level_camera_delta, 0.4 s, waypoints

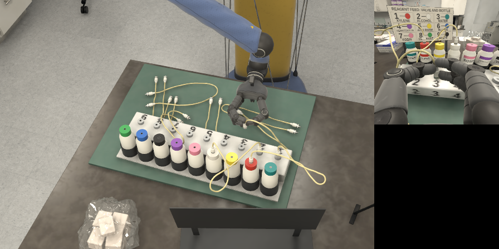R 87 1404 1159, -26 19 -95, -96 6 28, 0, tips 0 -12 158, 15 5 161, -15 15 160. Base. Camera 1548, -6 77 64, 100 8 0

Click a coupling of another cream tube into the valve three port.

R487523460481503497500t500513492i500488492m500489494 B500500500
